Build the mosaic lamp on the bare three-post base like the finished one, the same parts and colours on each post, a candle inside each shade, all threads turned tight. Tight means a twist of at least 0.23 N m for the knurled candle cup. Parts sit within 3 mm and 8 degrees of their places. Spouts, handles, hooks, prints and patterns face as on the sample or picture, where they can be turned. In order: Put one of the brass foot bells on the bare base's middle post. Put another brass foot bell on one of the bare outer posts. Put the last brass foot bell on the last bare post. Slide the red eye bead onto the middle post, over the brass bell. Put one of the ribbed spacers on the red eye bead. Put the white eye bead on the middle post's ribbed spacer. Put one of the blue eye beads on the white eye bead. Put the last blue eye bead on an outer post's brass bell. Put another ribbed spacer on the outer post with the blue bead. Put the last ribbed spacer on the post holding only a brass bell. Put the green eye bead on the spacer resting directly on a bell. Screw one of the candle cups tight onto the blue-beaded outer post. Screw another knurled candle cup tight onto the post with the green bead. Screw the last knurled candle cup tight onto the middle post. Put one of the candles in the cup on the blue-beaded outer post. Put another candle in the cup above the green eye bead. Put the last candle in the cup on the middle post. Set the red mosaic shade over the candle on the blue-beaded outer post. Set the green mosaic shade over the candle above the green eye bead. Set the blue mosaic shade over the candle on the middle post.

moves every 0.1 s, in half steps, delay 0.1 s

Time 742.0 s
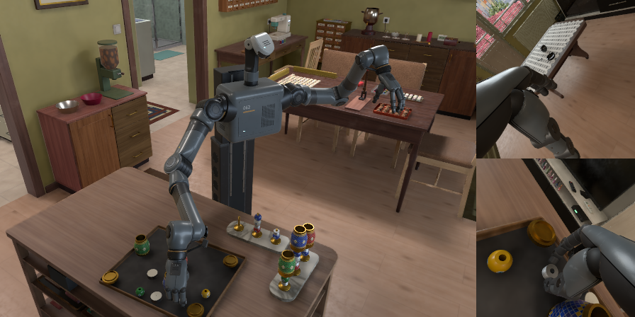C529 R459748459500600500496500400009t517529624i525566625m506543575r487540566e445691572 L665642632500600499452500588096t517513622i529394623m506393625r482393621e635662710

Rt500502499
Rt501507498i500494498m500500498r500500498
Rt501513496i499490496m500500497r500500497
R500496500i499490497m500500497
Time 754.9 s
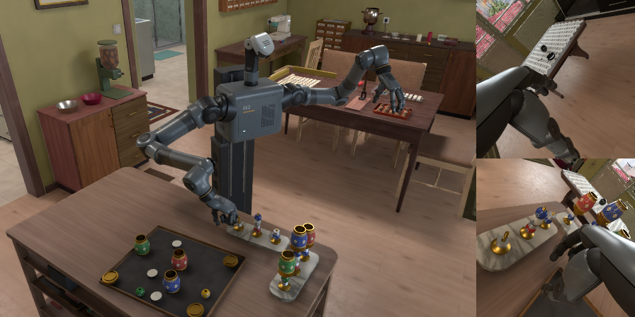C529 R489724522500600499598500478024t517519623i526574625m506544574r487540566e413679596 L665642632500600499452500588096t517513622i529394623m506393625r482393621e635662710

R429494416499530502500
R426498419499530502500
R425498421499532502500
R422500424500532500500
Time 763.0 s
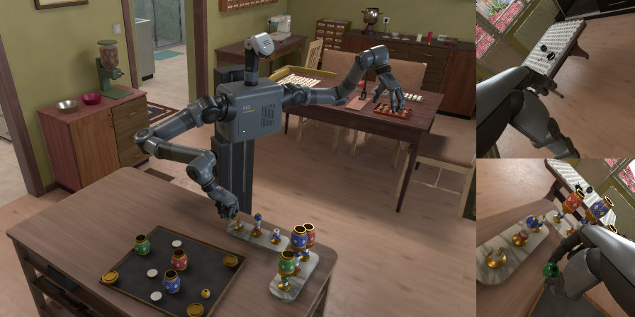C529 R498718534499600499596500472009t516529623i525564624m506545564r487542557e410676600 L665642632500600499452500588096t517513622i529394623m506393625r482393621e635662710

R543514571500482500500
R529518550
R517518529
R507510513501500498500
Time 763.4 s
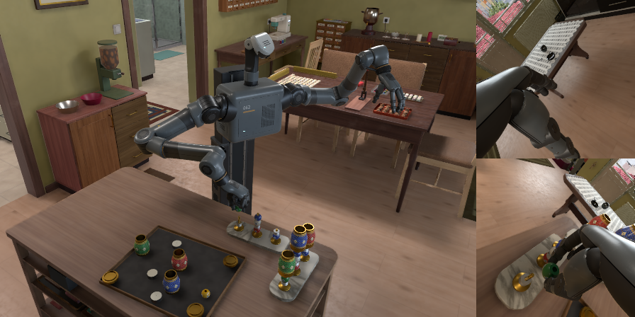C529 R506722548499600499598501482009t516529623i525564624m506545564r487542557e410677602 L666642632500600499452500588096t517513622i529394623m506393625r482393621e635662710

R500504503
hold
hold
hold
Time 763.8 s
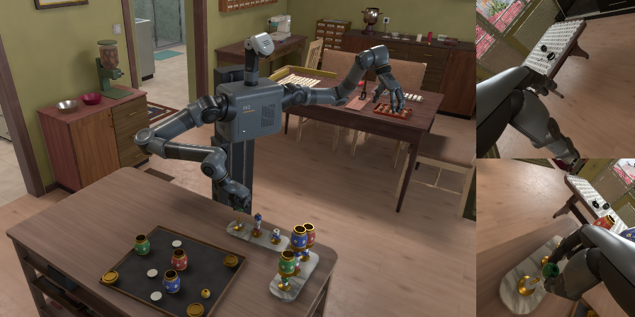C529 R507723549500600500598500482009t516529623i525564624m506545564r487542557e410677602 L665642632500600499452500588096t517513622i529394623m506393625r482393621e635662710

R498504499500504500500
R497510500500510500500
R496512502500512500500
R497510503500512500500
R499510502500512500500
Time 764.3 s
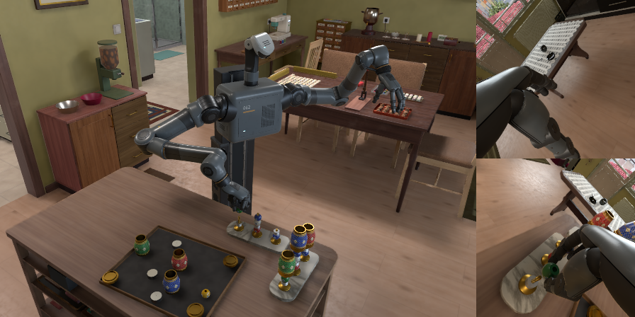C529 R506725549500600500597500476009t516529623i525564624m506545564r487542557e409678604 L665642632500600499452500588096t517513622i529394623m506393625r482393621e635662710

R499510502500510500500
R499510502
R500510500
R498512499
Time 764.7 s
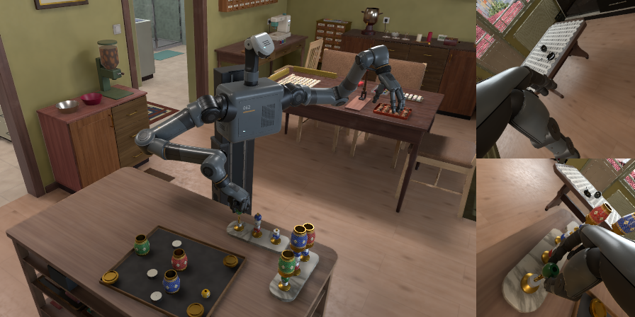C529 R506727549500600500595500470009t516529623i525564624m506545564r487542557e409679606 L666642632500600499452500588096t517513622i529394623m506393625r482393621e635662710

R500512500
R500510500
R500510500
R500512500
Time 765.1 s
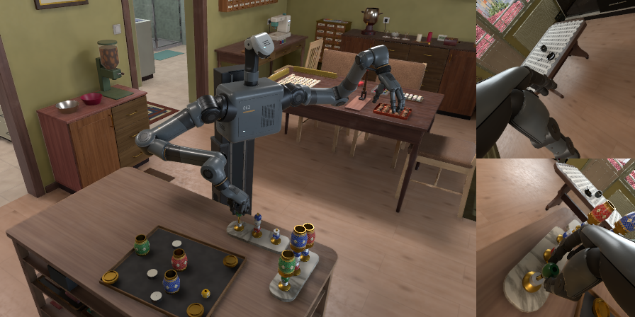C529 R506730549500600500595500470009t516529623i525564624m506545564r487542557e410680606 L665642632500600499452500588096t517513622i529394623m506393625r482393621e635662710

R500512500
R500510500
hold
hold
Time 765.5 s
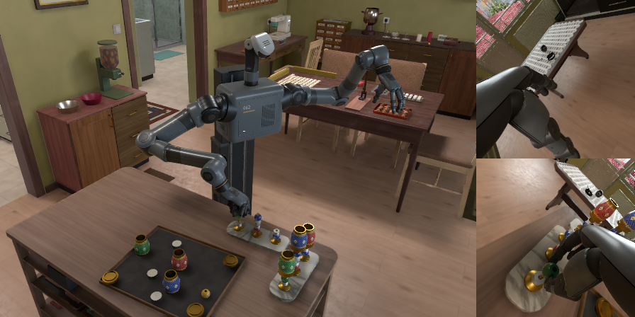C529 R506732549500600500595500470009t516529623i525564624m506545564r487542557e410681606 L666642632500600499452500588096t517513622i529394623m506393625r482393621e635662710

hold
R500504500
R500510500
R500518500
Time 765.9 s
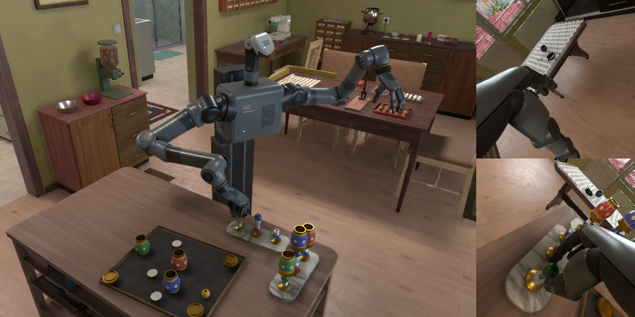C529 R506733549500600500595500470009t516529623i525564624m506545564r487542557e410681606 L666642632500600499452500588096t517513622i529394623m506393625r482393621e635662710

R499524502
R497520500
R498514499
R500508500
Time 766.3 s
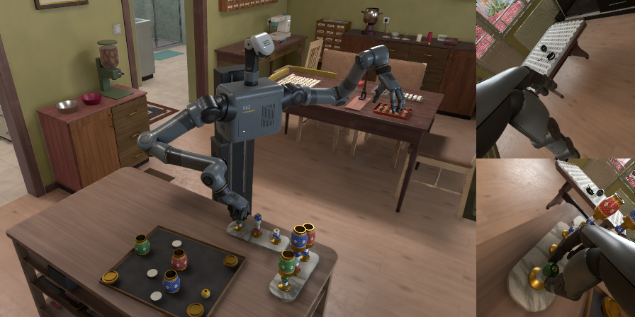C529 R506737549500600500595500470009t516529623i525565625m506545564r487542557e411683607 L666642632500600499452500588096t517513622i529394623m506393625r482393621e635662710

hold
hold
Rt504513496r500501499
Rt503510498i499490497r500501500
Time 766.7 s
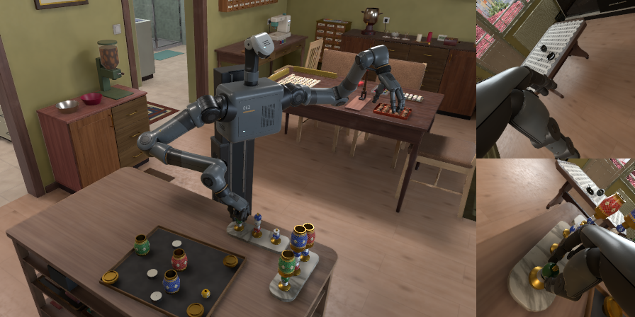C529 R506738549500600500595500470009t516529623i525564625m506545564r486542557e411683607 L666642632500600499452500588096t517513622i529394623m506393625r482393621e635662710

Rt501503499i500496499r500500501
R500502500t499500500i500501500r500499501
Rt499499500i500501500r500499500
Rt500498500i500502500
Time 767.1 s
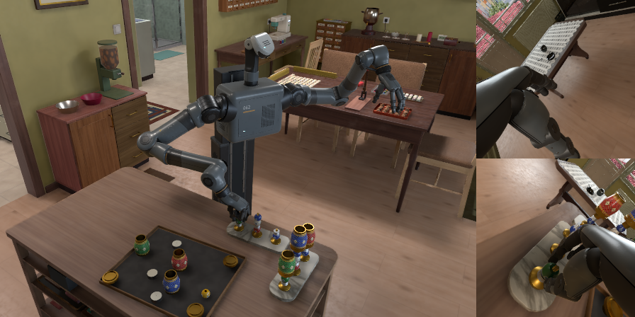C529 R506738549500600500595500470011t516528624i525566625m506545564r487542557e411683607 L665642632500600499452500588096t517513622i529394623m506393625r482393621e635662710

Rt500498500i500502500
Rt501494500i501505500m500500502r500500501
Rm500499506r500499505
Rm500499507
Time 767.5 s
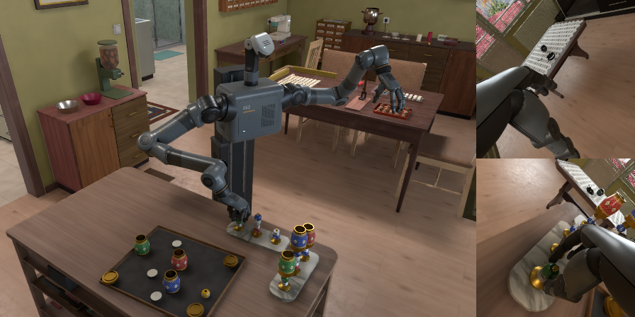C529 R506738549500600500595500470017t516524624i526570625m506544565r487542557e411683607 L665642632500600499452500588096t517513622i529394623m506393625r482393621e635662710

R498498499m500499507r500499506
R500488500m500500505r500499505
R499476502
R500454500m500501502r500500503
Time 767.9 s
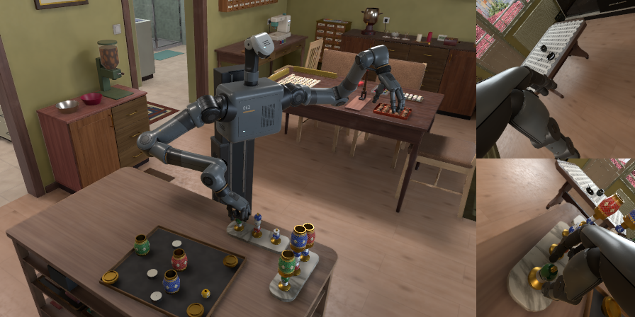C529 R506736549500600500595500470020t517521624i526572625m506543573r487540565e411683607 L665642632500600499452500588096t517513622i529394623m506393625r482393621e635662710

R500434500
R500426500m500500501
R496430499e490464487
R488448493499502502500e475396474
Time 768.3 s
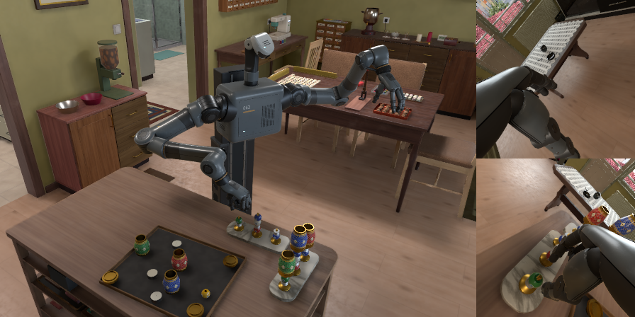C529 R506720549500600499595500470020t517521624i526572625m506544575r487540567e408676605 L666642632500600499452500588096t517513622i529394623m506393625r482393621e635662710

R495468496e477324455
R507484503e496358461
R509494505503498500500e502444481
R502498501e504486495
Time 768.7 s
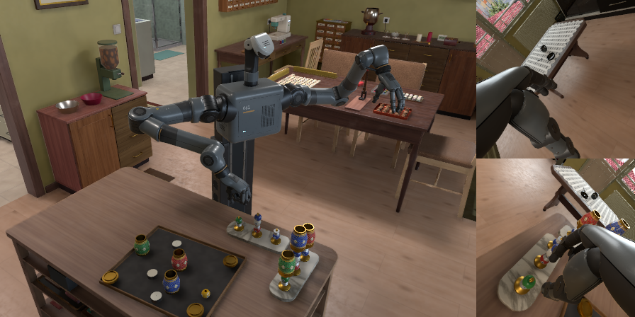C529 R506716549499600500595501469020t517521624i526572625m506544575r487540567e406650598 L666642632500600499452500588096t517513622i529394623m506393625r482393621e635662710

hold
hold
Rt500498501i500503501m500500502
Rt500490501i501513502m500502515
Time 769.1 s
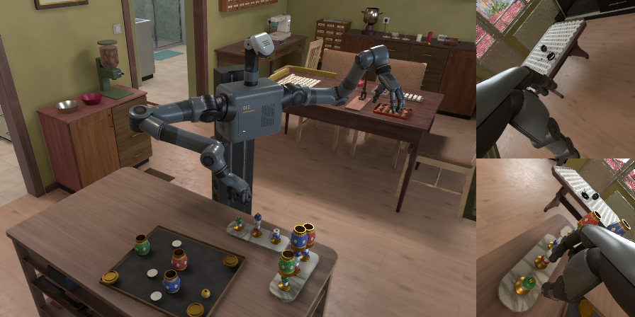C529 R506716549499600500595501470021t517521624i526572625m506544575r487540567e406649597 L665642632500600499452500588096t517513622i529394623m506393625r482393621e635662710

Rt500478501i502521502m500516536
Rt500471498i503528498m500547545
Rt500476497i502519497m500559532
Ri501513497m500542513
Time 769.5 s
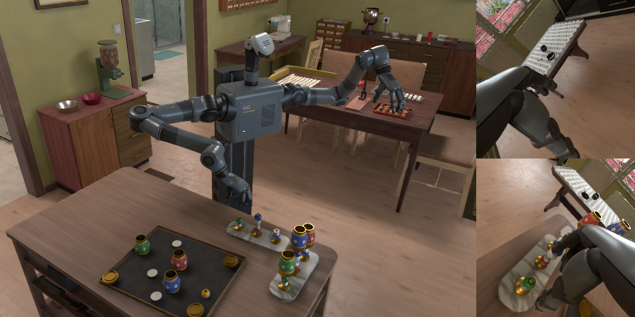C529 R506716549499600500595501470072t517496624i528598626m506572620r487540567e406649597 L666642632500600499452500588096t517513622i529394623m506393625r482393621e635662710

Rm500523501
hold
Ri500499501m500499500
R499498492t500505502i499494501m500491500
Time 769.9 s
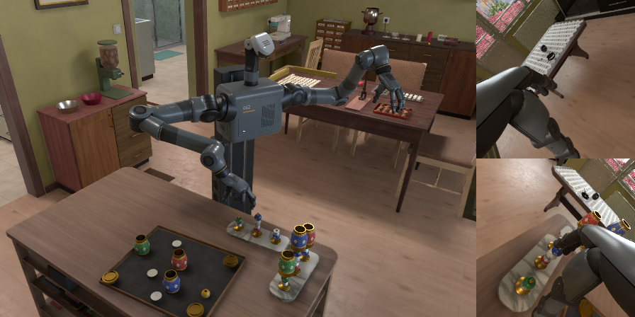C529 R506716549499600500595501470096t517488622i529605624m506606625r487540567e406649597 L666642632500600499452500588096t517513622i529394623m506393625r482393621e635662710

R498496483500496500500t500511502i499488501m500489500
R497500472500488500500i499487500m500489499
R497506462500478500500t500511500i499489500m500489500
R497510453500472500500t500510500i500496500m500495500
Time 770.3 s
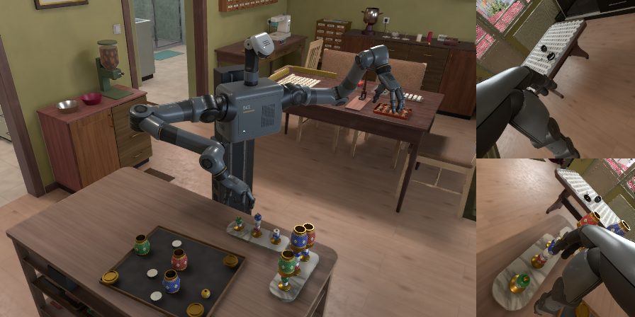C529 R505716545499600500597501476077t517498624i528591625m506592624r487540567e407648595 L665642632500600499452500588096t517513622i529394623m506393625r482393621e635662710

R496514445498468499500t500503500m500499500
R493516442498466499500t500503500i500496500m500496500r500500499
R493518445500464500500i500498500m500498500r500499500
R493520448500464500500i500500499r500500499
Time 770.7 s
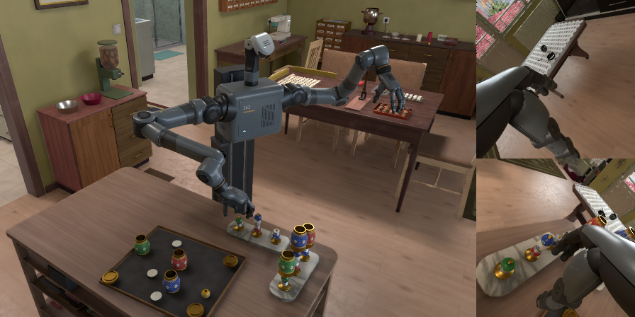C529 R504719533500600500600500500066t517504624i527587625m506587625r487540566e412651586 L666642632500600499452500588096t517513622i529394623m506393625r482393621e635662710

R493522448500464500500t500499500i500501500r500500501
R492522447499464502500t500500499i500499500m500499500
R492522447499464502500t500506500i500496500m500496500r500500499
R490524448497466500500t500512500i500494500m500494499r500500497
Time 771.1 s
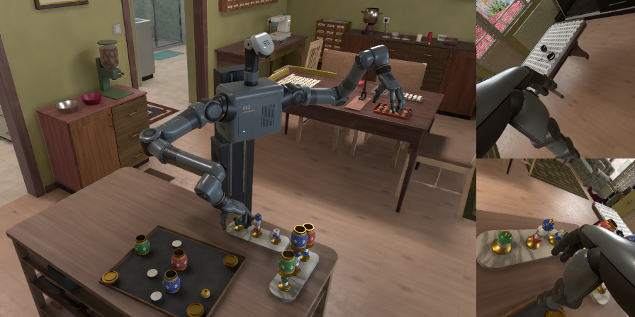C529 R502724521500600500596500527064t517505624i527586625m506586625r487540567e420666578 L665642632500600499452500588096t517513622i529394623m506393625r482393621e635662710

R489524450498466499500t500501500i500501500m500501500r500500499
R488524449500464500500r500500501
R488526449499464502500i500503500
R488526454499468502500
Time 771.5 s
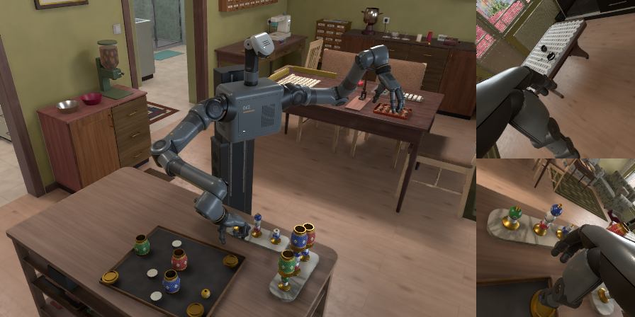C529 R499730508500600500583500555061t517508624i527586625m506586625r487540566e436674567 L665642632500600499452500588096t517513622i529394623m506393625r482393621e635662710

R490524461499472502500
R493522471499480502500
R494520482499488502500
R495514491
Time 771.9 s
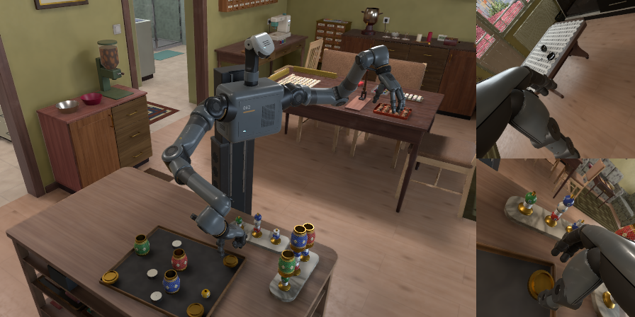C529 R498735502500600500574500567062t517508623i527586625m506586625r487540566e446675562 L666642632500600499452500588096t517513622i529394623m506393625r482393621e635662710

R498504496
hold
hold
R503508497
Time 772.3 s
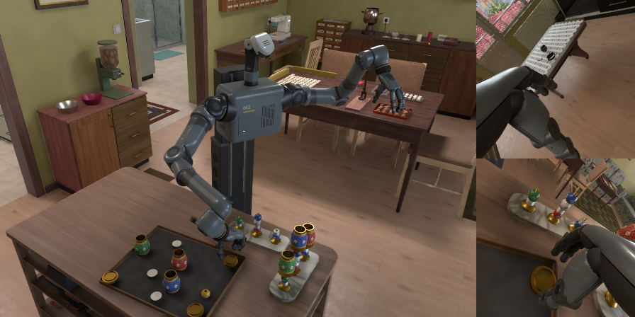C529 R497736501500600500573500568062t517508623i527586625m506586625r487540566e448676561 L665642632500600499452500588096t517513622i529394623m506393625r482393621e635662710

R507518495498500499500
R505530497
R501540498
R502536501
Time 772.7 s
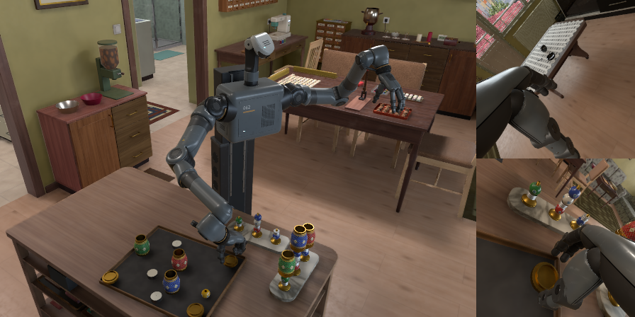C529 R498742501500600499573500568062t517508623i527586625m506586625r487540566e451678561 L666642632500600499452500588096t517513622i529394623m506393625r482393621e635662710

R500524500
R500512500
hold
hold
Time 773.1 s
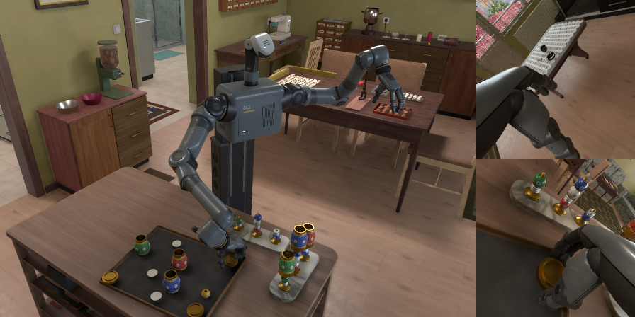C529 R499745501500600499573500568062t517508623i527586625m506586625r487540566e452679561 L666642632500600499452500588096t517513622i529394623m506393625r482393621e635662710

hold
Rt500506500i500495500m500495500
R500502500
Rt500506500i500495500m500495500
Rt500504500i500495500m500495500
Rt500504500i500495500m500495500
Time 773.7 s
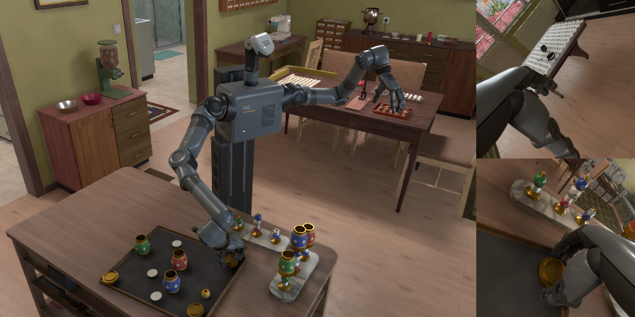C529 R498746501500600499573500568051t517513624i527581625m506580625r487540566e452679561 L665642632500600499452500588096t517513622i529394623m506393625r482393621e635662710

Rt500499500i500499500m500499500
Rt500508499i500498499m500498499r500500499
Rt501516498i500494499m500495498r500500497
Rt501521497i499491499m500492498
R500496500m500491498r500500497
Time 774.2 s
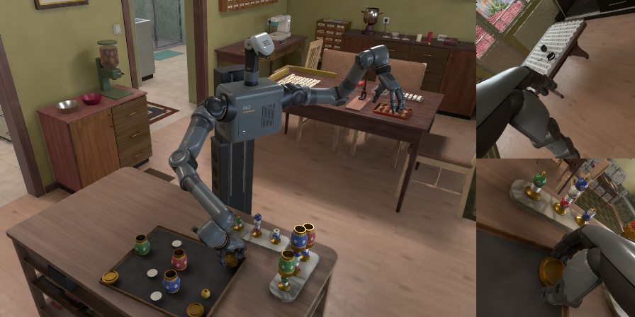C529 R499746501500600499573500568049t517514623i527580624m506579624r487540565e452679561 L665642632500600499452500588096t517513622i529394623m506393625r482393621e635662710

R500484500t502520497i499489499m500489498r500500497
R504470501r500500497
R523460513500492500500r500500497
R544454525502480501500r500500497
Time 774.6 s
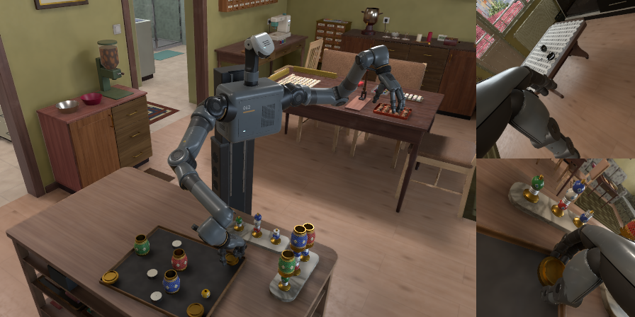C529 R499742501500600499573501568047t516515623i526579625m506579624r487540561e451678561 L665642632500600499452500588096t517513622i529394623m506393625r482393621e635662710

R560452534502474501500e514486489
R571452540500468500500m500490498r500501498e520486488
R573454544500466500500e526490487
R571456545501466498500
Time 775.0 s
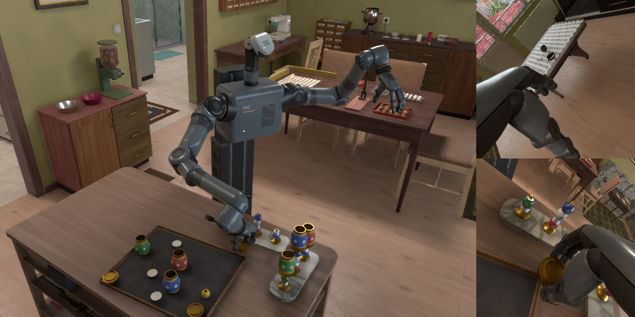C529 R513731509500600499556501583047t516515623i526579625m506579624r487541558e455675558 L666642632500600499452500588096t517513622i529394623m506393625r482393621e635662710

R570458547501468498500r500501499
R571460550500468500500
R569462551500466500500e538484485
R570466554502466501500e539472483
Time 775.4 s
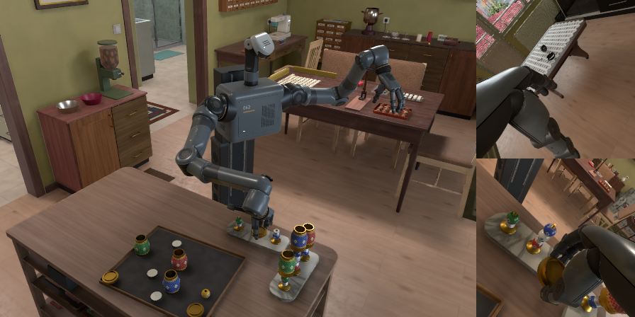C529 R529722519500600499534501594047t516515623i526579625m506579624r487542557e463674556 L665642632500600499452500588096t517513622i529394623m506393625r482393621e635662710

R561474552502472501500e537468483
R552486544500476500500e532478490
R533500529501486498500e522494495
R517508517501494498500
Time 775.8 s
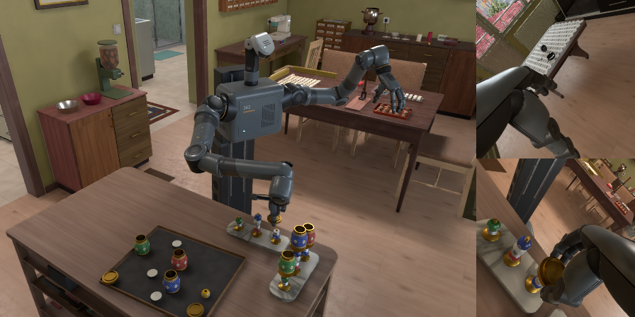C529 R540718529500600499515501599047t516515623i526579625m506579624r487542557e469669553 L666642632500600499452500588096t517513622i529394623m506393625r482393621e635662710

R506508508
hold
R500500500
hold
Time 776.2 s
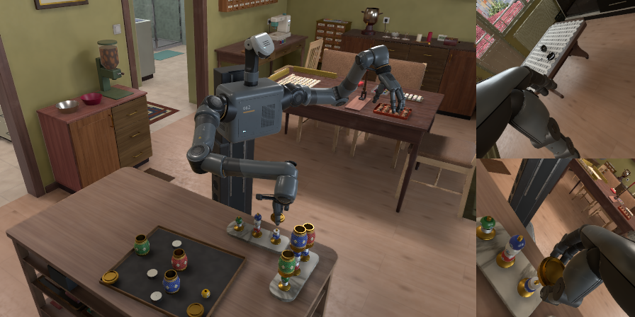C529 R543719531500600500513500599047t516515623i526579625m506579624r487542557e470670553 L665642632500600499452500588096t517513622i529394623m506393625r482393621e635662710

hold
R498504499
R498508499t504520497r500501499
R498510499
R501510498
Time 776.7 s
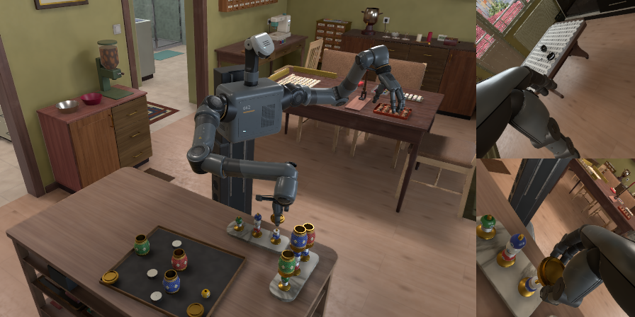C529 R543721531500600500513500599047t518515624i526579625m506578624r486543556e470670553 L665642632500600499452500588096t517513622i529394623m506393625r482393621e635662710

R501512498
R500512500
R500510500t501520496
R500510500
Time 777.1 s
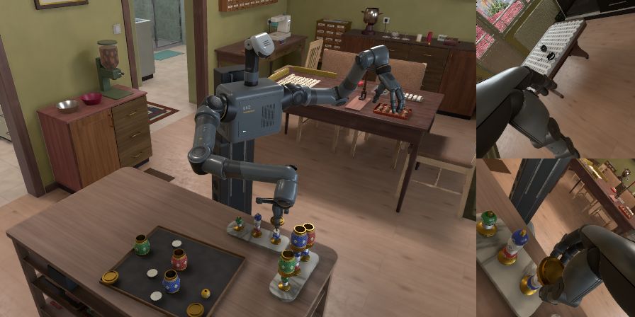C529 R543723530500600500513500599047t518515624i526579625m506578624r486543556e471671554 L666642632500600499452500588096t517513622i529394623m506393625r482393621e635662710

R500510500
R499510502
R499510502
R500512500
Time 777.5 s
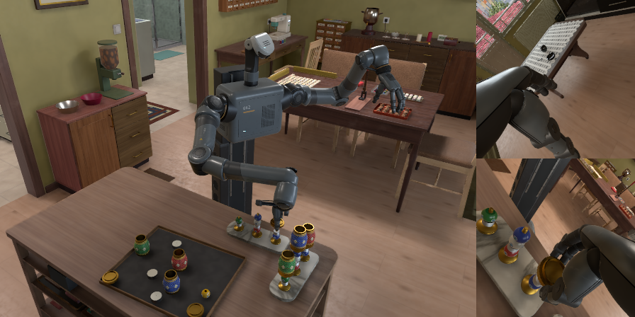C529 R543725531500600500513500599047t518515623i526579625m506578624r486543556e471672554 L666642632500600499452500588096t517513622i529394623m506393625r482393621e635662710

R500510500
R498510499
R498510499
R500510500
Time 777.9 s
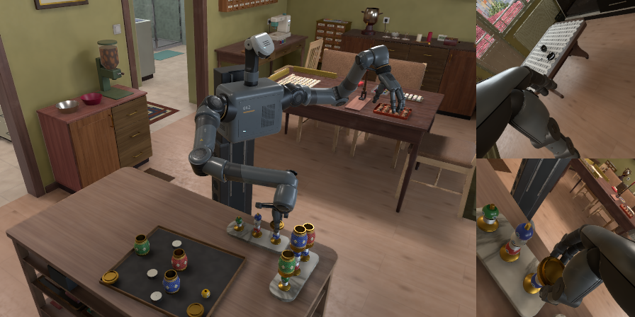C529 R543728530500600500513500599047t517515623i526579625m506578624r486543556e471673554 L666642632500600499452500588096t517513622i529394623m506393625r482393621e635662710

R500506500
R499498502
hold
hold
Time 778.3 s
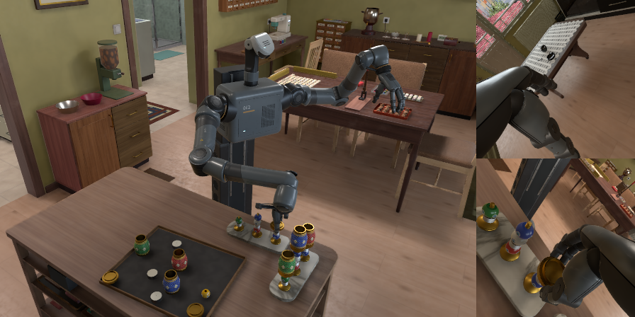C529 R543729530500600500513500599047t517515623i526579625m506578625r486543556e472673554 L666642632500600499452500588096t517513622i529394623m506393625r482393621e635662710

hold
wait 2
R499498502500504500500t501520497
R499498502500512500500
R499500502500520500500
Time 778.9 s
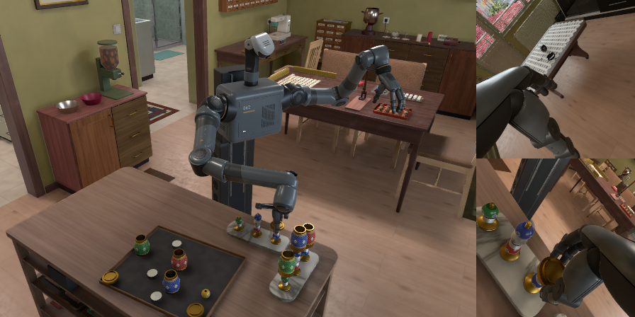C529 R543728530500600500514500599047t517515623i526579625m506578625r486543556e471674554 L666642632500600499452500588096t517513622i529394623m506393625r482393621e635662710

R499500502500524500500
R499498502500526500500
R500500500500522500500
R500500500500514500500
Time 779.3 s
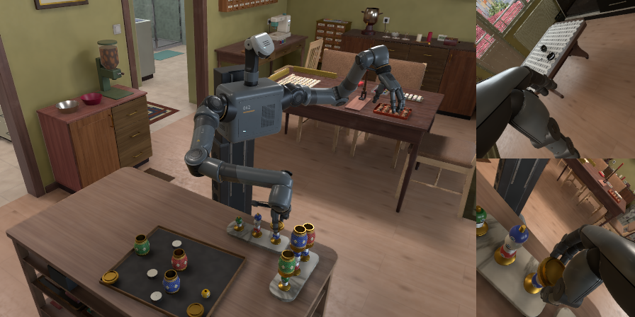C529 R543729530500600499533501595047t515515623i526578625m506578625r486543556e466675555 L666642632500600499452500588096t517513622i529394623m506393625r482393621e635662710

hold
hold
R500500500500514500500
R500500500500534500500
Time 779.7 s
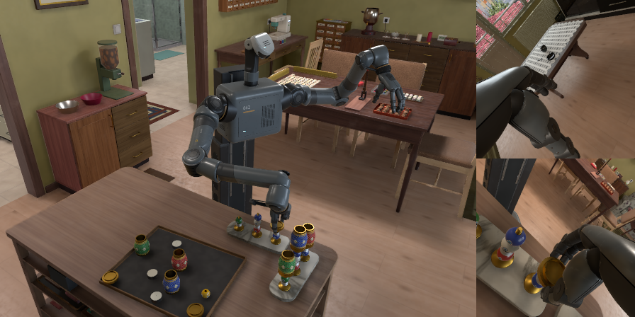C529 R543729530500600499537501593047t516515623i526578625m506578625r486543556e465675555 L666642632500600499452500588096t517513622i529394623m506393625r482393621e635662710

R497500500500556500500
R497500500500574500500t504521497
R499500502500590500500e420498525
R499500502500602500500
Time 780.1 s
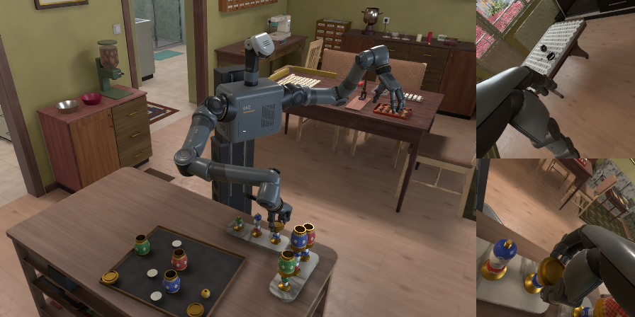C529 R543729530499600499575501566047t516515623i526578625m506578625r486543556e451676560 L666642632499600499452500588096t517513622i529394623m506393625r482393621e635662710

R497502500500606500500
R499502502498604499500e438516542
R500500503498604499500e458538546
R500500503500602497500
